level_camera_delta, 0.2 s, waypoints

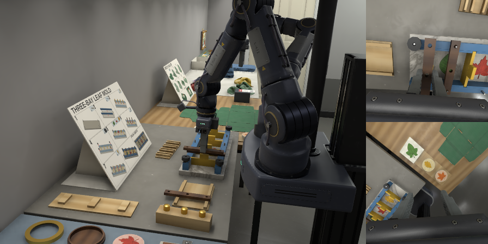R 260 257 1690, 0 100 0, 83 0 57, 57. L 90 475 1167, 0 100 -1, 22 1 98, 19. Base. Camera 570, 1 31 95, 100 -3 0

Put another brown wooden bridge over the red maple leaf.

R500500501 L523501609501501500481 B500501500
